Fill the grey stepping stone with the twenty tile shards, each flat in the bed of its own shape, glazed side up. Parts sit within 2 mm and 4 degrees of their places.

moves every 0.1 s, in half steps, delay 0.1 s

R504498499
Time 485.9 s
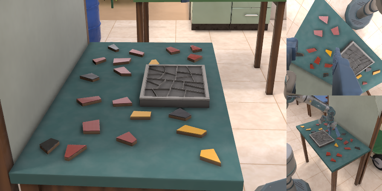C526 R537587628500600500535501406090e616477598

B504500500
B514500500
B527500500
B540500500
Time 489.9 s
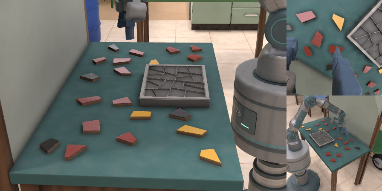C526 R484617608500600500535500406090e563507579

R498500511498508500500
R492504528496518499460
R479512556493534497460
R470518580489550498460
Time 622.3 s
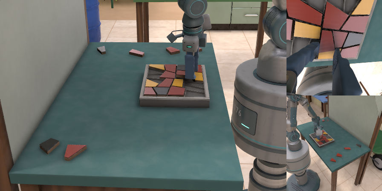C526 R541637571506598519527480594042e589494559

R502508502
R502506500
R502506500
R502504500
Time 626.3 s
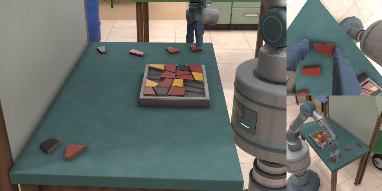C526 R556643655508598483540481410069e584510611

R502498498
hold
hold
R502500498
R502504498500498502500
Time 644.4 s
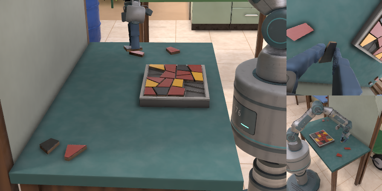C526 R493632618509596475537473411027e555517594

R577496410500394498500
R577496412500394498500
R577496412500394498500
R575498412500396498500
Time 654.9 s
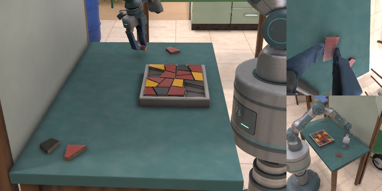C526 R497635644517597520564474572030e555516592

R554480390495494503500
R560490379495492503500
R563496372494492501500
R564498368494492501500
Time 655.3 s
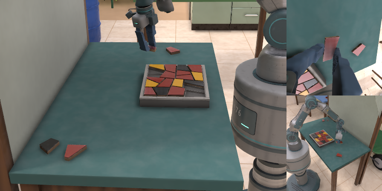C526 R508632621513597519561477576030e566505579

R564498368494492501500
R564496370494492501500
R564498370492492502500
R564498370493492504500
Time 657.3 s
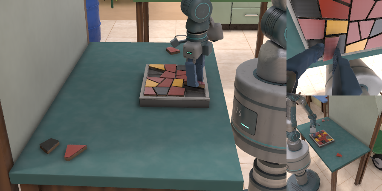C526 R543636549506599511548488587030e591494554

R500510502
R502508502
R502504500
hold
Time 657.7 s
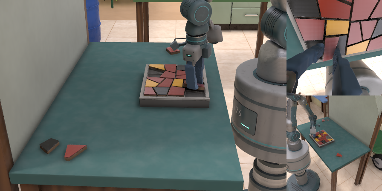C526 R542638549506599511548488587030e588494554

R502500500
hold
R502498502
hold
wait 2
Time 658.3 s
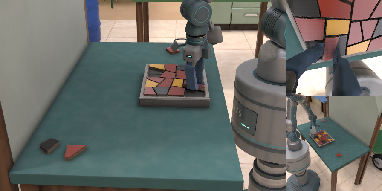C526 R543638549506599511548488587030e588495554

R502498502
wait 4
R500496500
R500494500
hold
R502498500
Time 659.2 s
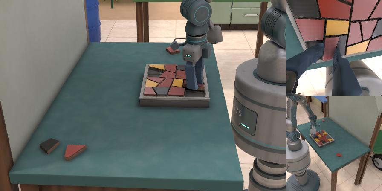C526 R542638549506599511548488587030e589494554

R502502500
hold
hold
hold
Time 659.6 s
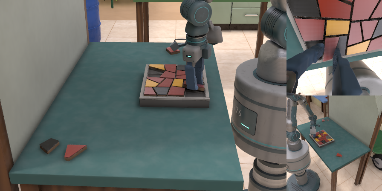C526 R542638549506599511548488587030e588495554

R502498502500500500510
R502498502500500500505
hold
hold
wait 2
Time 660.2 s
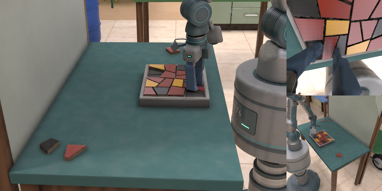C526 R542638549506599511548488587035e588495554

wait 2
R500490498500502500500
R497482495500504500530
R487476486500512500500
R477474476500522500500
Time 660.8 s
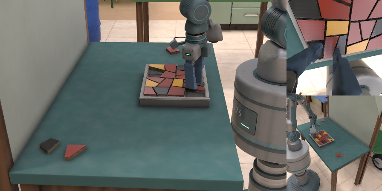C526 R540635547507599510553488584063e590494554

R461480461502534500500
R448488448502544500500
R434496432500558498500
R422498420500568498500
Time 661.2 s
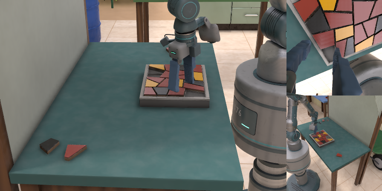C526 R530633537510599509575486564065e582497550

R409500409500578500500
R403500400500584500500
R401500398500588500500
R398498397498588500500
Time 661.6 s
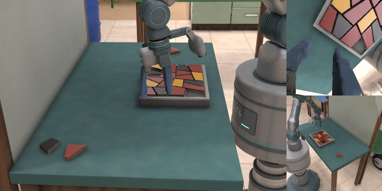C526 R511633517515599503598485511065e566505541

R396498397498588500500
R396498397498588500500
R396500397498590500500
R394500398496590501500
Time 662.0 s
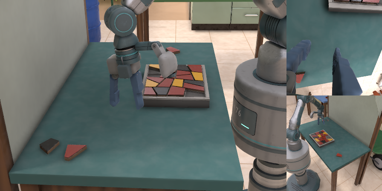C526 R489633496515599494585484449065e552517532

R394498398497588503500
R395498400497586503500
R402500404497582503500
R408502415497576503500
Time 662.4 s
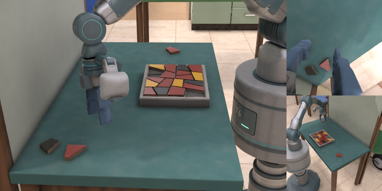C526 R467633474508599486539484410065e541533523

R422510429497564503500
R436520440497554503500
R452530455497540503500
R465532471497528505500
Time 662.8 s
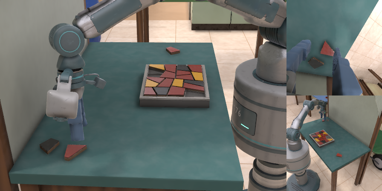C526 R454637461502598483501483402065e533549516

R481526486499516504500
R491518494498508502500
hold
hold
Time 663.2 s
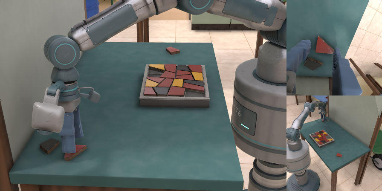C526 R450642459499598482493482402065e532554514

R503498503
hold
hold
R502498498
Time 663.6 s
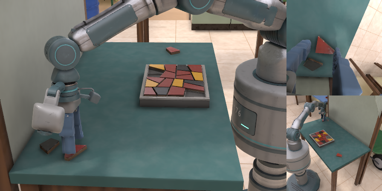C526 R451642459499598482493482402065e532554515

R501502494
R500504492
R501504494
R502504498
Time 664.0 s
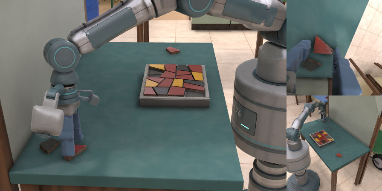C526 R450643457499598482493482402065e531556514

R504506501
R502506502
R502506502
R502506502
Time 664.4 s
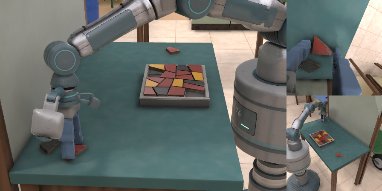C526 R450645457499598482493482402065e531557513

R503506503
hold
hold
R502498502500500500488
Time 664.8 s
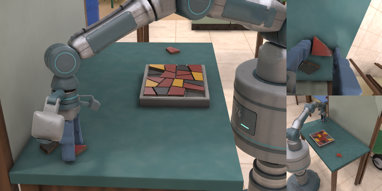C526 R450646457499598482493482402065e531557513

hold
hold
hold
hold
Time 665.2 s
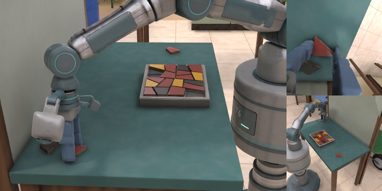C526 R450647457499598482493482402057e531557513

hold
R502496502500500500495
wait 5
R501496506
hold
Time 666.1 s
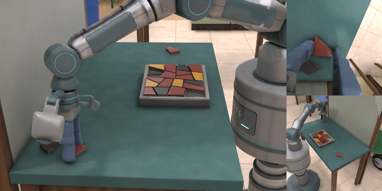C526 R450647457499598482493482402057e531557513

hold
hold
R505486503
R505474505500498502500
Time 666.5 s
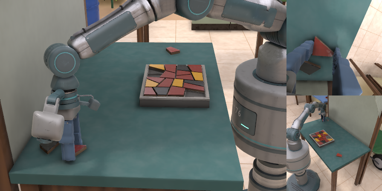C526 R450646457499598482493482402057e531556513

R510456516500494502500
R516446527500492500500
R524444544500486498500
R530452557500480498500
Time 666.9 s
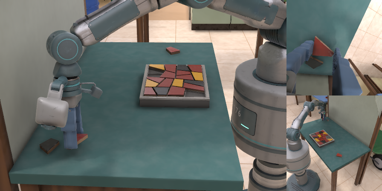C526 R453636462500598482500482402057e534547517

R538466572500476500500
R546480584500472500500
R554490599500466498500
R558496610502460498500
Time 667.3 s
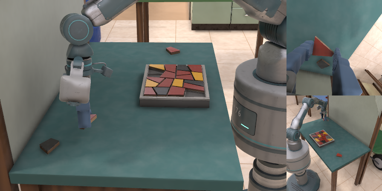C526 R462632479503598481520481404057e540531527

R564496619502458498500
R567496623502456498500
R567496625500456498500
R565498623502456498500
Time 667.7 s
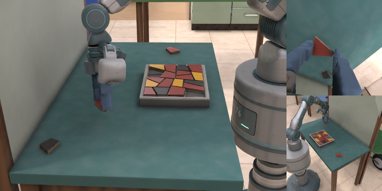C526 R475632504508598483549481415057e547519539

R565498623502456498500
R565496623502456500500
R567496625502456500500
R567496625502456498500
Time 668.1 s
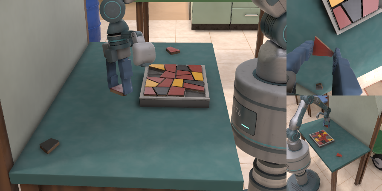C526 R489632529513598486573481434057e555511550

R565498623502456498500
R563498624502456498500
R563498622504458499500
R561498616504460499500
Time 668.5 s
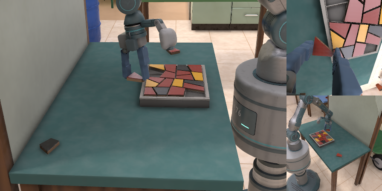C526 R502632555517598491590481460057e562506560

R557498604504462499500
R549496594502466500500
R541498577502472500500
R532500563502478500500
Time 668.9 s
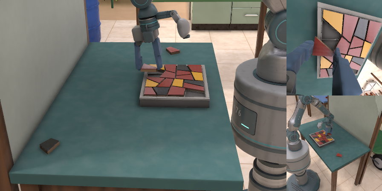C526 R512632575518598495597481483057e567503567

R524508548504482499500
R518512535504488499500
R512512518502494500500
R506510509
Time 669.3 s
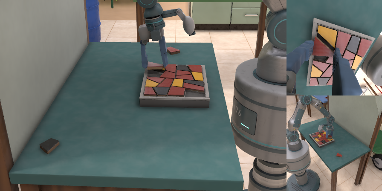C526 R516635582519598498598481492057e568503570

R502504502500498500500
R502500500
hold
hold
hold
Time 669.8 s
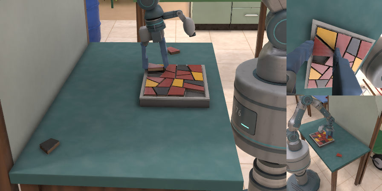C526 R516636583519598498598481493057e567503570

hold
R501498496
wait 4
R504502499
R504506501
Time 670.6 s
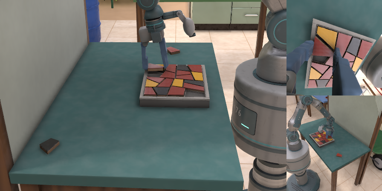C526 R516636582519598498598481493057e567503570

R502506502
R502504500
R502504500
R502504500
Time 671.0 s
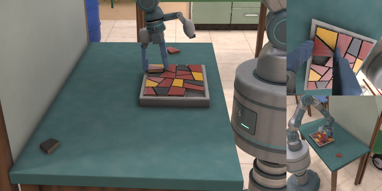C526 R516638583519598498598481493057e565504570

R502502500
hold
R503498497
hold
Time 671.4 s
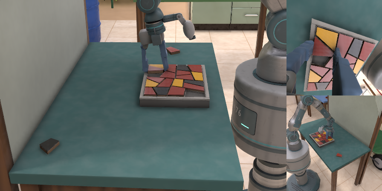C526 R516638583519598498598481493057e565504570

hold
R502498500
R502498500500502500510
R502498500500502500506
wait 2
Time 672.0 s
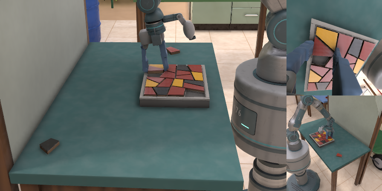C526 R516639583519598498598481492061e565504571

hold
hold
R504490499
R504480499
R503472505500502500500
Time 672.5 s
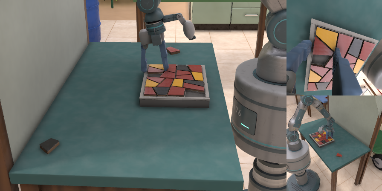C526 R516638583519598498598480492063e566504570

R505470513500506500506
R512478536500516500500
R517488562500526502500
R526494593500538500500
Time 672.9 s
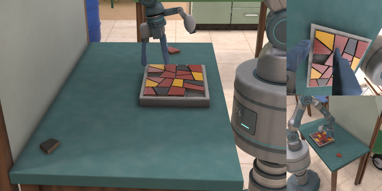C526 R518633588519598497597481485069e570502573

R532496612502546500500
R534498624502552500500
R535498627502552500500
R534500630502554500500
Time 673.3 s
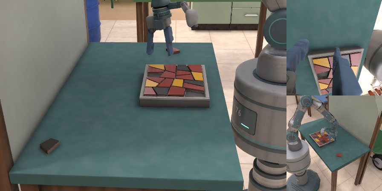C526 R523633612517598490586481453069e572504586

R535504627502554500500
R534516624502552500500
R531526616504546501500
R526534595504538499500
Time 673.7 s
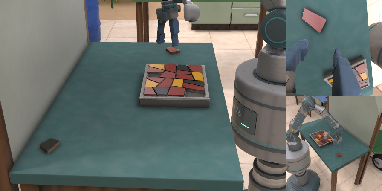C526 R530635638512598484563481425069e573509601

R519534570504528499500
R510528539502516500500
R505520515502508502500
R503510503
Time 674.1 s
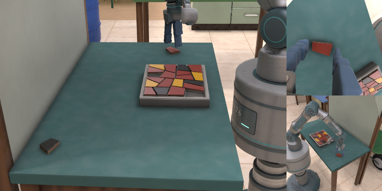C526 R533642651509598483548481415069e573514609

R504502499502500500500
R502498500
hold
hold
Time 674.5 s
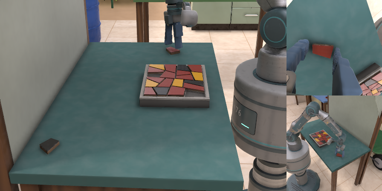C526 R533643651509598484548482414069e572514609

R502500498500498500500
R501504496500496500500
R502506498500496500500
R502506500
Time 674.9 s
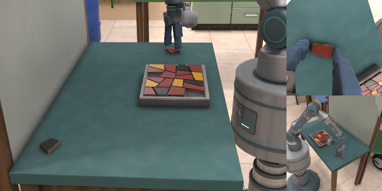C526 R533644651510598484549481415069e572515609

R502506500
R502506498
R502506498
R504506499
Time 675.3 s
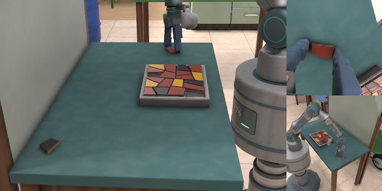C526 R533646651510598484550481415069e571515610

R504504499
hold
R502500498
R502498498500500502487
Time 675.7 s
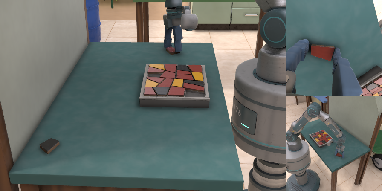C526 R533647651510598484550481415069e571516610

R502498500
hold
hold
hold
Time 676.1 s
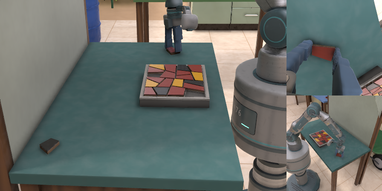C526 R533647651509598484550482415060e571516610

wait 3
R503486495
R502474491500504500500
R501458477500512500500
R502448461500522500500
